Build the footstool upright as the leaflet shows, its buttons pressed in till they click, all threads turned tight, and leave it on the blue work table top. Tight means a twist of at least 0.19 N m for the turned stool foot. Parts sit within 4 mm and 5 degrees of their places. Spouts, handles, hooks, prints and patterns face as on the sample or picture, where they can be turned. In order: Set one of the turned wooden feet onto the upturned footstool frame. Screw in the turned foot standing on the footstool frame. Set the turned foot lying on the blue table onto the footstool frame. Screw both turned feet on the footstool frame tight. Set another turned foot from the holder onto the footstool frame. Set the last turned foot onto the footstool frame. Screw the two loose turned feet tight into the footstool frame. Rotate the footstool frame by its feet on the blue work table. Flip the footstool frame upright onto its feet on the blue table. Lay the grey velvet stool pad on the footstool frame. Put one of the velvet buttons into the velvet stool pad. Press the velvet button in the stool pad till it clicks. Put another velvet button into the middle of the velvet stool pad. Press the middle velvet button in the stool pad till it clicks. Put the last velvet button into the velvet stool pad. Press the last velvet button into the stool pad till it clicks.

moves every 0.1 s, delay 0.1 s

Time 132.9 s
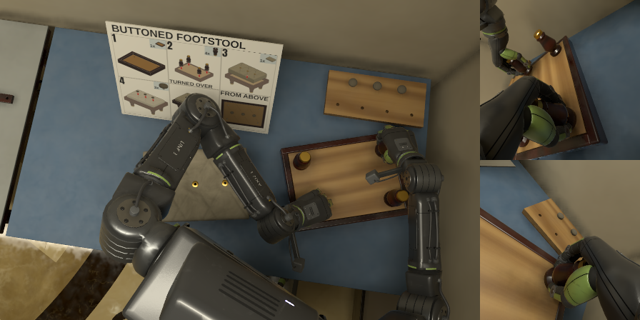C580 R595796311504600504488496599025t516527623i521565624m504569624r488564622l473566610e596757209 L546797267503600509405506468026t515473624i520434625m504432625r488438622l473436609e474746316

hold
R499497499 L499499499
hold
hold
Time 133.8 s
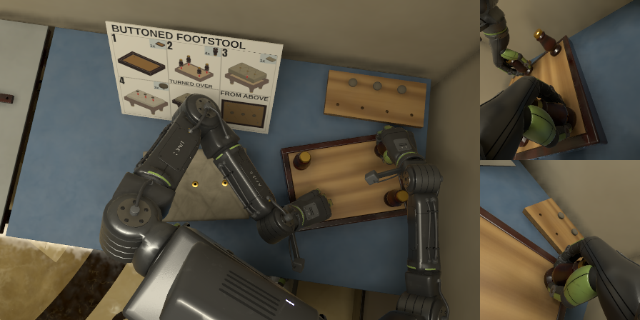C580 R595797310504600504488496599025t516527623i521565624m504569624r488563622l473565610e596757209 L546797267504599509405506468026t515473624i520434625m504431625r488438622l473436609e474746316

hold
hold
R500499499500501500500t500511498i499494499m500495499 Lt500489497i500507498m501506498
Rt500502500i500499500m500499500 Lt500498500i500501500m500501500
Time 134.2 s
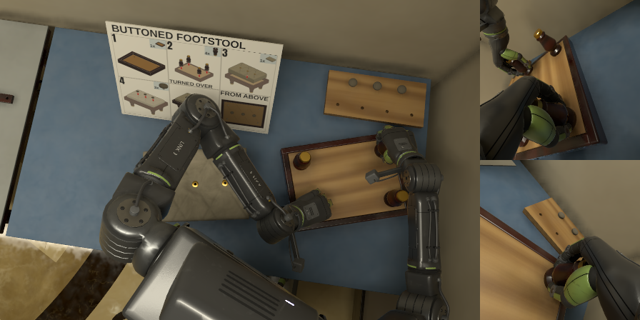C580 R595797311504600503488497599025t516527623i521565624m504569624r488563622l473565610e596757210 L546797267504599509405507468026t515473624i520434625m504431625r488438622l473436609e474746316

R500499499500500500500t500498500i500502500m500502500r500502500l500502500 Lt500502500i500498500m500498500r500498500l500498500
Rt500496500i500503500m500504500r500504500l500504500 Lt500504500i500496500m500496500r500496500l500496500
Rt499491500i500508500m500508500r500512500l500511500 Lt500508500i500492500m500493500r500488500l500489500
Rt499488500i500513500m500510500r500513500l501513500 Lt500513500i500487500m500488499r500484500l500487500
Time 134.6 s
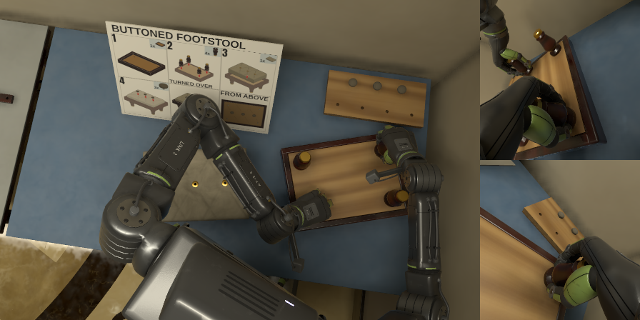C580 R595797310504600503489497599030t517525624i521568625m504571624r488565622l473567610e596757210 L546797267503600509405506468030t515475624i521431625m504428626r488437622l472434609e474746316

Rt499491500m500507500r500511500l500512500 Lt500510500i500490500m500492499r500486500l500487500
Ri500506500r500508500l500508499 Li500495500m500497499r500491499l500491500
Rm500500501 Lm500501500
Ri500500501m500500501 Lr500499500
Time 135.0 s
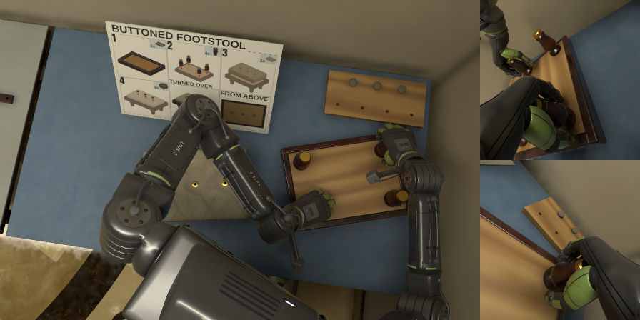C580 R595797310504600503489497599051t515514624i521580625m504580625r488578622l473581610e596757210 L546797266503600509405506468053t515487624i521419625m504419625r488420622l472419610e474746316

hold
hold
R499498500 L499498500499500500500
R499496500499500501500 L499496501498500501500
R500495500 L499495501498500501500
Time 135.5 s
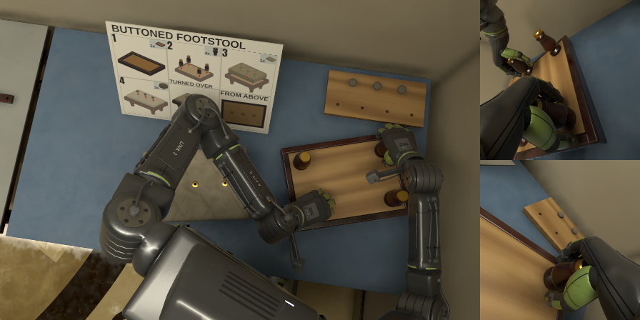C580 R595797310504600503489497599052t515513624i521580626m504580626r488581622l473583609e596757210 L546797267503600509405506468053t515487624i521420625m504420625r488419622l472417610e474746316

R500494500499500501500 L498494501497500501500
R500495499498500502500 L498493501496500501500
R500494500498501502500 L499492501495500501500
R500495500t500505501i500495500m500495500r500495500l500494500 L499494501496501501500t500494500i500505500m500505500r500505500l500508500
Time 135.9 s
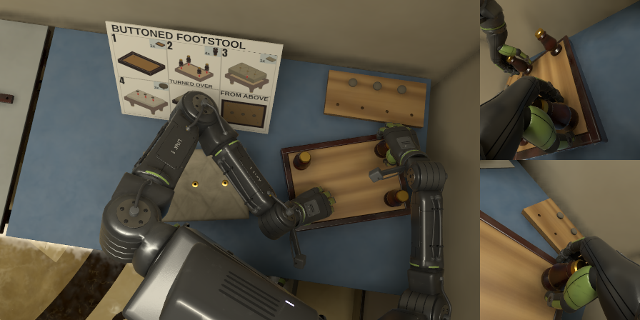C580 R595795310501600501489499599052t515513624i521580626m504580626r488581622l473583609e596756211 L545795267501600504405503468053t515487624i521420625m504420625r488419622l472417610e473744318

R500496500499500501500 L499496501498501501500l500509500
Rt500505501i500495500m500495500r500495500l500494500 L499497500499500501500i500505500m500505500r500505500l500503500
R499498500t500504500i500495500m500495500r500494500l500495500 Lt500496500i500505500m500505500r500505500l500503500
Rt500504500 Li501500500m500499500
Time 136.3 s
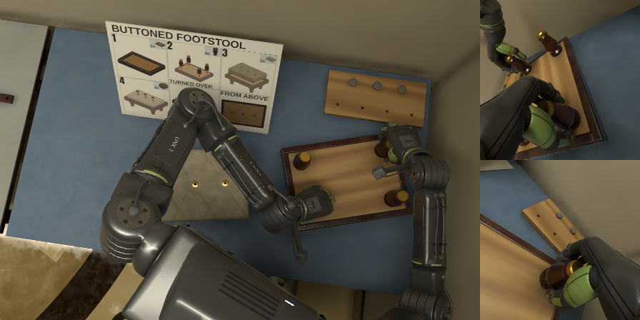C580 R596794310500600500489500599043t515518625i521575626m504576626r488576622l473577609e597755212 L545793267500600500405500468044t515482624i521424625m504424625r488424622l472425610e472743319

R499498499500502500500t500505499i500497499m500499499r500494500l500495500 L498499499500501500500t500497501i500499500m500499500
R499498499500510500500t500512498i500494499m500498499 L498499499500510500500t500497500i500503500m500502500r500504500l500503499
R499499500500529499500t501518496i500492498m500497498 L498500500500530500500t501491499i499508499m500505499e489475518
R498498501501545499500i499491498m500495499 L499500500500546500500t501486497i500511498m500507498
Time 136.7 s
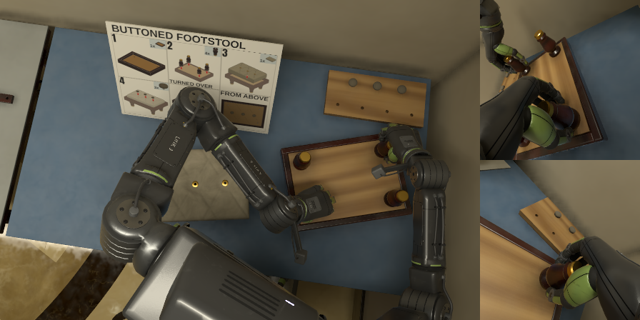C580 R596794310499600499495501600039t515520625i521574625m504574625r488570622l473572609e596756211 L545793267499600500404499474042t515480625i521424626m504423626r488428622l472427609e471742320

R498497501501551499500i499489498m500493499r500498500l500498500 L498499500499551500500t500485497m500507498e499449523
R499497501501550499500 L498499500499549500500t500484496i500510498m500508498r500502500l500502500
R499497500501540499500 L499498500499539500500
R499497500500529499500t501513497i500490498 L500498500499528499500
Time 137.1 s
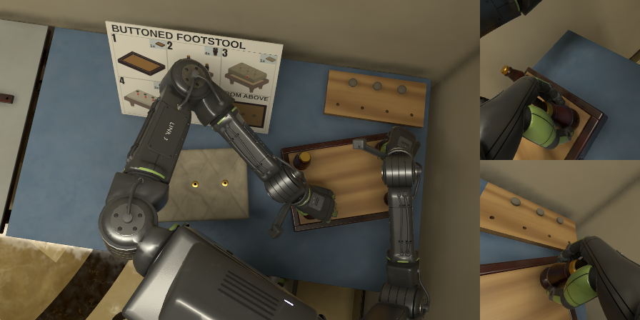C580 R596794310499600500560501580036t516522624i521573625m504573625r488568622l473570609e586763215 L545794267499600501409499542038t515479624i521426625m503425625r488431622l472429609e471722328

R500498500500524499500t500512498i500491499m501495499 L500498499499523499500m501507499e526457496
R500498500500522499500t500511498i500492499 L500498500499522500500e526463493
R500498499500523499500t500510498m500496499 L501498500500523500500e513491495
R499498499500526499500t500509499i499494499m500497499 L501498499500526500500e495525500
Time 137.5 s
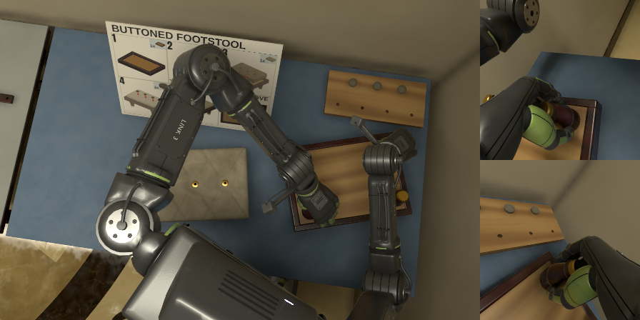C580 R596794310499600500586500552036t515522624i521573626m504573626r488567622l473569609e579765222 L545794268499600500431499572038t516479624i521427625m504426625r488432622l472430609e481705328

R499498500500529500500t500507499i499495499 L499498499499530500500t497483497e490543499
R499498501500531500500t500506499 L499498499499532500500e495542495
R500498500500525499500t500503500i500498500m500499500 L499498498499526500500t499491498i500504499m500503499
R500499499500513499500t500501500i501500500m500500501 L499498498499514500500t501500500i500501500m500501500
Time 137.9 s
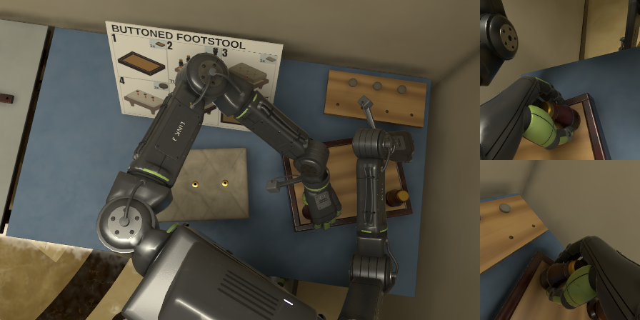C580 R595793311499600500599501512037t515521624i521573626m504573625r488567622l473569609e571764232 L545794268500600501466499594038t516480624i521427625m504426626r488432622l472430609e480718327

Rt500499500i500502500m500503500r500502500l500502500 Lt501502500i500498500m500498500r500498500l500498500
R500499498500499500500t500497500i500504500m500504500r500505500l500505500 L499499498500500500500t500504500i500496500m500496500r500495500l500495500
R499499499500491500500t500493499i500508499m500508499r500514500l500513500 L499499499500492500500t499505500i500493500m500493500r500488500l500487500
R499499499500479500500t500493500i500507500m500506500r500512500 L499500499501479500500t498505500m500495500r500488500l500489500e492489506
